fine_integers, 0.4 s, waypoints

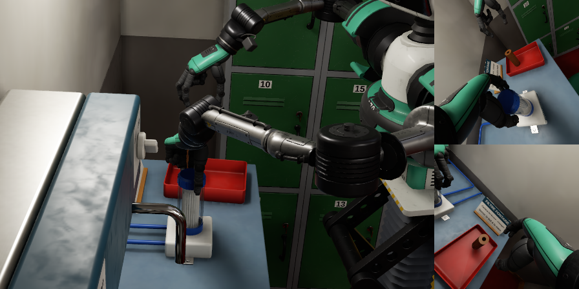R 432 -291 220, -1 0 -100, 100 9 -1, 63, tips 15 8 125, 24 85 126, 6 85 125, -10 40 66, -22 40 59. L 480 -5 166, -1 1 -100, -15 99 1, 66, tips 16 -6 124, 23 -87 126, 6 -87 126, -10 -41 64, -22 -39 58. Base. Camera 614 1205 885, -13 -88 -46, -99 12 5
43227,-29119,22016,-21128,-23152,40,6273,1476,761,12463,2427,8530,12582,640,8538,12546,-972,4036,6578,-2159,3963,5898,48012,-456,16641,2433,-31265,-213,6614,1561,-598,12445,2350,-8708,12571,638,-8715,12567,-981,-4068,6442,-2171,-3904,5840,0,0,0

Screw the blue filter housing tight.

43239,-29160,22048,-21135,-23157,44,6291,1485,726,12463,2426,8548,12582,637,8556,12549,-972,4042,6539,-2140,3962,5874,47925,-479,16690,11793,-29082,-146,6604,1561,-512,12500,2350,-8689,12571,664,-8671,12566,-981,-4068,6642,-2147,-3937,5935,6,13,2
